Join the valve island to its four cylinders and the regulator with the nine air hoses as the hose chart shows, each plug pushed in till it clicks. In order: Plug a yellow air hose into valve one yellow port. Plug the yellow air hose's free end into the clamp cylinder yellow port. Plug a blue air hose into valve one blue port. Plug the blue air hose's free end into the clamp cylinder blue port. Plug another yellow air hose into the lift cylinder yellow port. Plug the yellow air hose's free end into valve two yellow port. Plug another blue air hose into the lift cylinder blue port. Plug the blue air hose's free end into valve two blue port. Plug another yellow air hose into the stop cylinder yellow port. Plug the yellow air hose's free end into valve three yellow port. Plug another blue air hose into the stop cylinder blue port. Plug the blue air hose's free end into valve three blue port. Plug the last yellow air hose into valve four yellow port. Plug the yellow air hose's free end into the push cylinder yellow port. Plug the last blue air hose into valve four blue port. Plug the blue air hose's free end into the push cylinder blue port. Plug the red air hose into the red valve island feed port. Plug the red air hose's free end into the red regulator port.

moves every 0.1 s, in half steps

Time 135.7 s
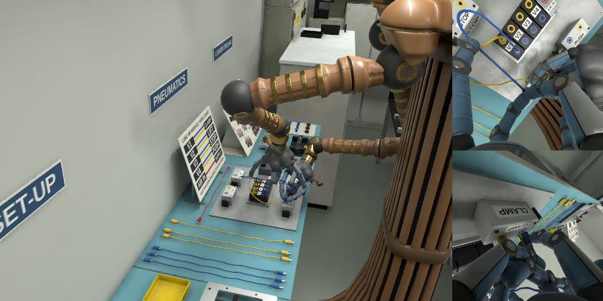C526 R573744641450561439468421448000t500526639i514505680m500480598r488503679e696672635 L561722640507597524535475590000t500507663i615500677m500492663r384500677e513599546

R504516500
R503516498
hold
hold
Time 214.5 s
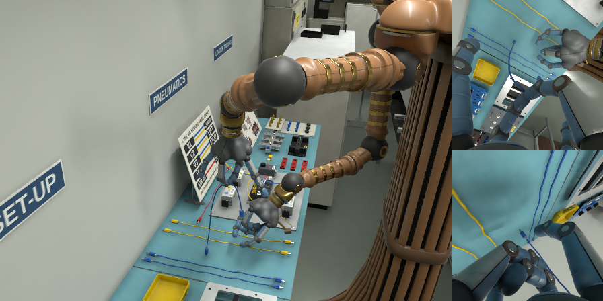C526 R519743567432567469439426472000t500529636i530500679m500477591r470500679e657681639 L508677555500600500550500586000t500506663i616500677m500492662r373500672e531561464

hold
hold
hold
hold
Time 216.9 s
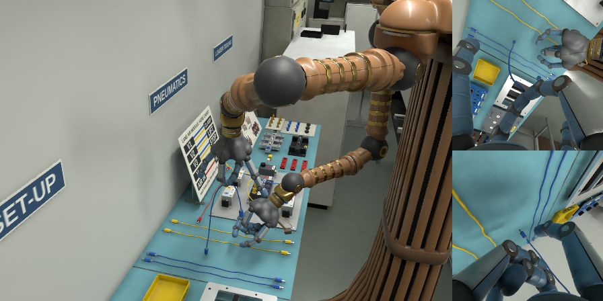C526 R519743567432567469439426472000t500529637i530500679m500477591r470500679e657681639 L508677555500600500550500586000t500506663i616500677m500492662r373500672e531561464

hold
hold
hold
hold
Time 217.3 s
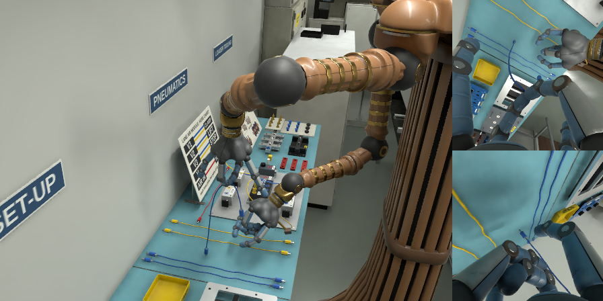C526 R519743567432567469439426472000t500529636i530500679m500477591r470500679e657681639 L508677555500600500550500586000t500506663i616500677m500492662r373500672e531561464

hold
hold
hold
hold
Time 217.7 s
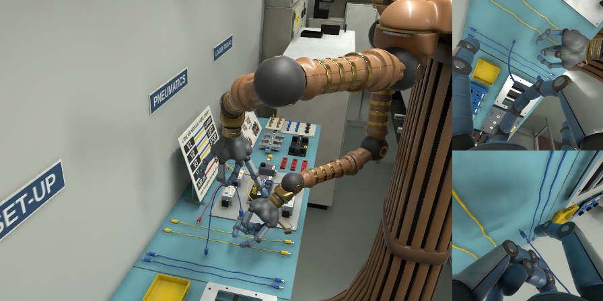C526 R519743567432567469439426472000t500529637i530500679m500477591r470500679e657681639 L508677555500600500550500586000t500506663i616500677m500492662r373500672e531561464

hold
hold
hold
hold
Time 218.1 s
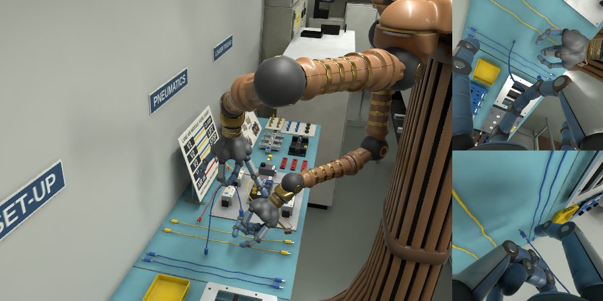C526 R519743567432567469439426472000t500529636i530500679m500477591r470500679e657681639 L508677555500600500550500586000t500506663i616500677m500492662r373500672e531561464

R480506503502500503500
R458516505503500505500
R439524507504500507500
R432528507503500508500
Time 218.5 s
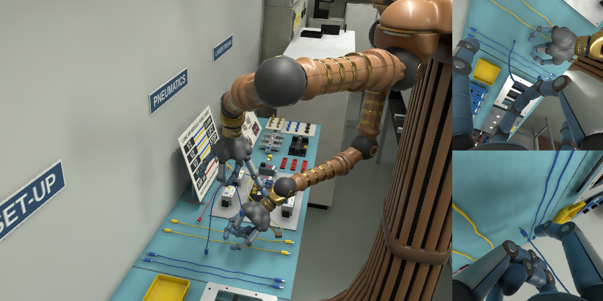C526 R509747568430565471442424471000t500529637i530500679m500477591r470500679e648681641 L508677555500600500550500587000t500506663i616500677m500492662r373500672e531561465

R432528507503498508500
R436524507504498507500
R447520502503500505500
R458516498500500504500
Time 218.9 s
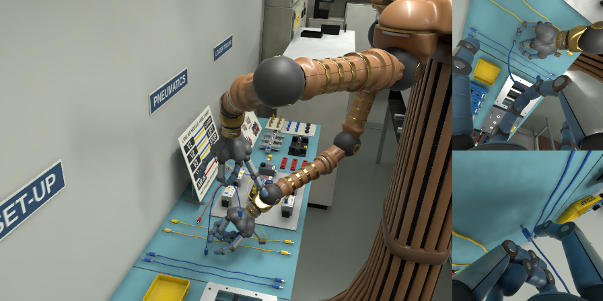C526 R495753568427562473446422469000t500529636i530500679m500477591r470500679e631680644 L508677555500600500550500586000t500506663i616500677m500492662r373500672e531561464

R464512492
R470510490
R484506493
hold
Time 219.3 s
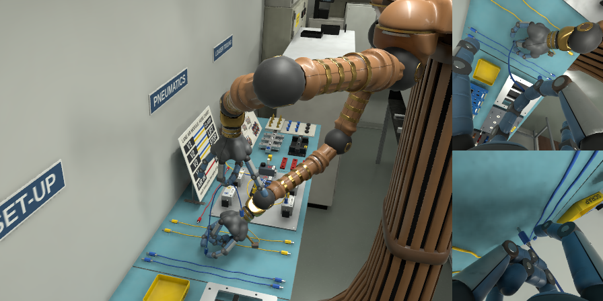C526 R489755566426562472446422469000t500529637i530500679m500477591r470500679e622677644 L508677555500600500550500586000t500506663i616500677m500492662r373500672e531561464

R501496502
hold
hold
hold
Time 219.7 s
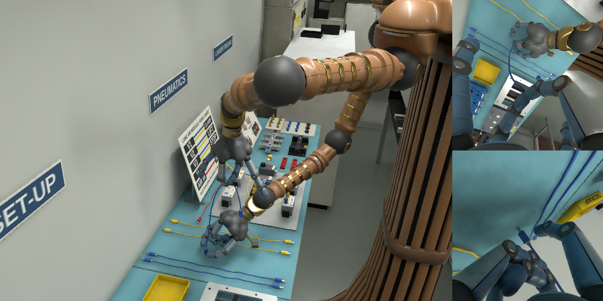C526 R489755567426562472446422469000t500529637i530500679m500477591r470500679e621677644 L508677555500600500550500586000t500506663i616500677m500492662r373500672e531561464

hold
hold
hold
hold
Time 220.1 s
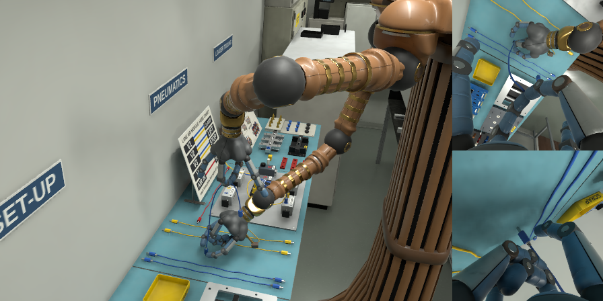C526 R489755566426562472446422469000t500529637i530500679m500477591r470500679e621677644 L508677555500600500550500587000t500506663i616500677m500492662r373500672e531561464

hold
hold
hold
hold
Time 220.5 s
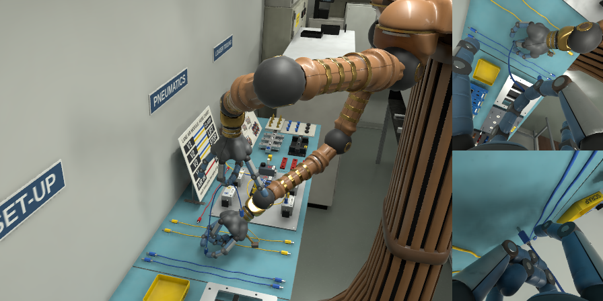C526 R489755566426562472446422469000t500529637i530500679m500477591r470500679e621677644 L508677555500600500550500586000t500506663i616500677m500492662r373500672e531561464

hold
hold
Ri492500500r508500500
hold
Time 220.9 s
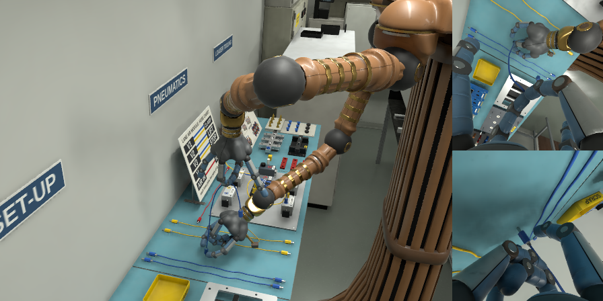C526 R489755566426562472446422469000t500529636i527500680m500477591r474500679e621677644 L508677555500600500550500587000t500506663i616500677m500492662r373500672e531561464

Ri492500500r508500500
Ri492500500r508500500
Ri491500499r508500499
Ri490500497r510500498
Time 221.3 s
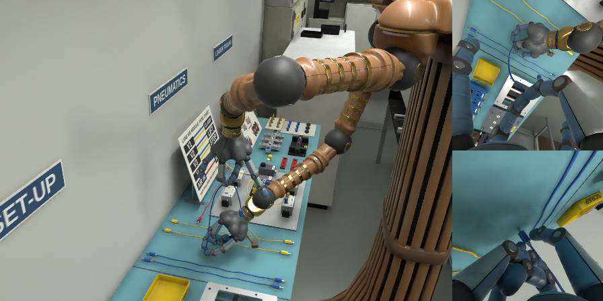C526 R489755566426562472446422469000t500529637i516500679m500477591r484500679e621677644 L508677555500600500550500586000t500506663i616500677m500492662r373500672e531561464

Ri488500496r511500497
Ri488500495r511500496
Ri488500495r513500494
Ri487501494r514499493
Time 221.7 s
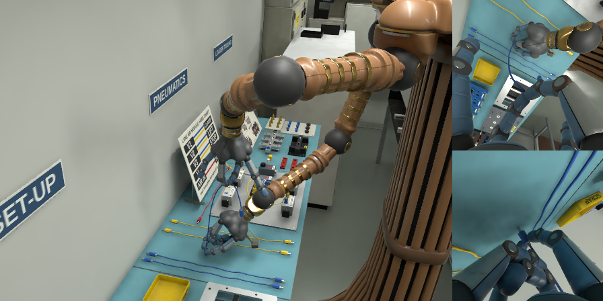C526 R489755566426562472446422469000t500529636i513500679m500477591r486500680e621677644 L508677555500600500550500586000t500506663i616500677m500492662r373500672e531561464

hold
hold
Ri487500493
hold
